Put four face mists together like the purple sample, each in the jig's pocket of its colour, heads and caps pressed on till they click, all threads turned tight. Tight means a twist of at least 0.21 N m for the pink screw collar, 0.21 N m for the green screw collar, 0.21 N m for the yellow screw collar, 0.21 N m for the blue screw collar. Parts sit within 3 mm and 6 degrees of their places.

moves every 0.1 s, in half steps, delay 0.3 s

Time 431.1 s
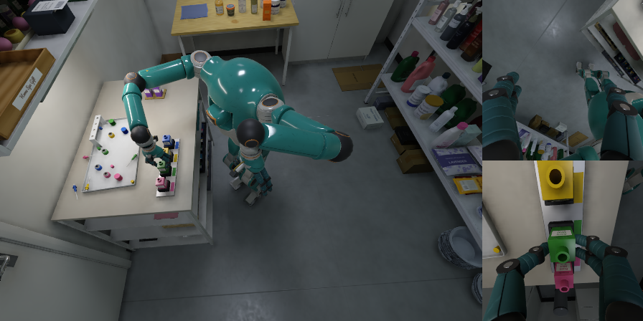C559 R390734389500600500600500505033t500474645i512524646m488524646e369671460 L500673337500600501432500573126t500575645i512426647m488426647e565647348

R500512500
R500510500
R500508500
R500500500
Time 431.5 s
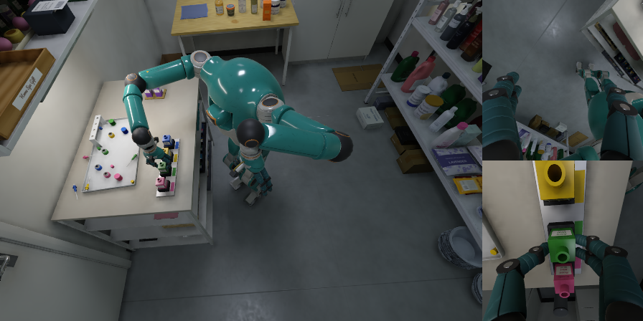C559 R390737389500600500600500505033t500474645i512524646m488524646e369672460 L500673337500600501432500573126t500575645i512426647m488426647e565647348

hold
hold
hold
hold
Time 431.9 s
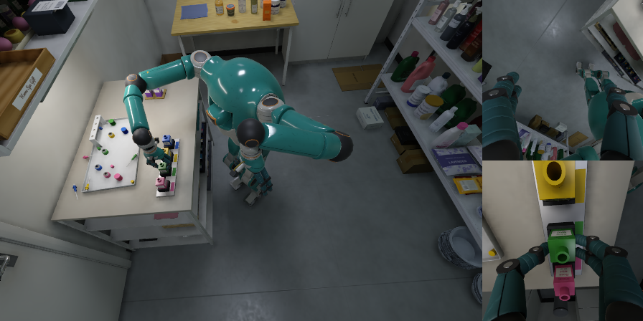C559 R390737389500600500600500505033t500474645i512524646m488524646e369672460 L500673337500600501432500573126t500575645i512426647m488426647e565647348

R500500500
Rt500511497i500491498
Rt500505499i500496499m500496499
R500502500t500499500i500501500m500501500
Rt500498500i500502500m500502500
Rt500497500i500503500m500503500
Rt500497500i500504500m500504500
Rt500496500i500505500m500505500
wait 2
